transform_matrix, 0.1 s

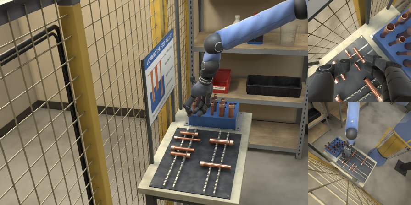R 855 -290 145, 32 0 -95, -41 -90 -14, 25, tips 0 -25 177, 15 23 178, -15 23 178. Base. Camera 140 1022 976, 52 -72 -46, -83 -55 -7
matrix: 0.855 -0.411 0.316 0.855 -0.434 -0.901 0.003 -0.290 0.283 -0.140 -0.949 0.145; gripper: 0.025; thumb: 0.000 -0.025 0.177; index: 0.015 0.023 0.178; middle: -0.015 0.023 0.178
base: 0.000 0.000 0.000

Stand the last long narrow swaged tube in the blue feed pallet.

matrix: 0.972 -0.035 0.234 0.859 -0.013 -0.995 -0.095 -0.255 0.236 0.090 -0.968 0.125; index: 0.015 0.024 0.178
